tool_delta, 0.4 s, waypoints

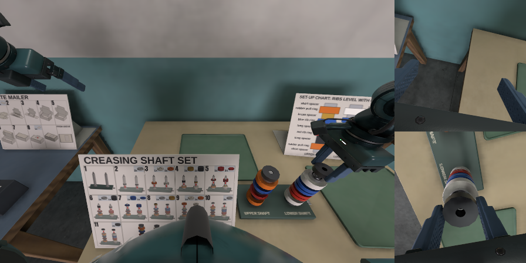R 347 319 206, 0 100 0, 1 0 100, 44. L -409 163 388, 0 79 61, 100 0 0, 110. Base. Head 0 41. Camera 1360, 0 66 75, 100 0 0

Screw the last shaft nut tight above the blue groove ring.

R500500510500501501490 L499500500500500501500 B500501500
